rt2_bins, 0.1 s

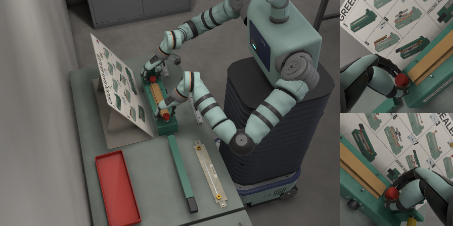R 519 -146 91, 0 0 -100, 100 0 0, 36, tips 12 15 105, 17 64 105, 3 64 105. L 520 77 91, 0 -1 -100, -100 0 0, 36, tips 13 -15 105, 18 -63 106, 3 -64 105. Base. Camera 743 1011 1245, -16 -62 -76, -96 28 -3

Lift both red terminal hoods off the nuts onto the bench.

0 128 128 128 128 128 128 148 128 130 129 128 126 128 128 126 128 128 128 128 128 128 128 149 128 125 128 128 131 128 128 130 128 128 128 128
